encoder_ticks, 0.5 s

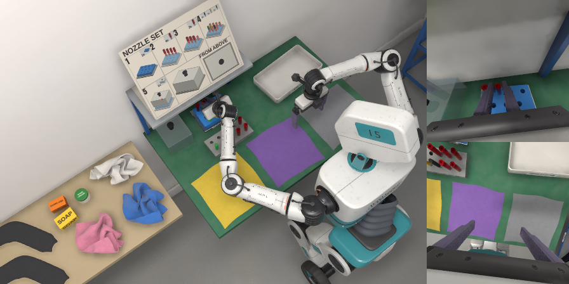R joints 128 16 -93 92 -53 97 -103, 371 -24 175, 0 0 -100, 0 -100 0, 128. L joints 83 35 -70 74 49 -64 41, 758 243 78, 77 0 -64, 0 -100 0, 25. Torso joints 195. Base. Camera -244 720 1763, 42 -20 -88, -58 -81 -9
3506,2234,995,3093,1445,3149,875,128,2996,2446,1250,2891,2604,1324,2513,25,195,0,0,2048

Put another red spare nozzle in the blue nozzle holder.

3506,2234,995,3094,1445,3149,876,128,3019,2458,1251,2917,2620,1295,2516,25,195,0,0,2048
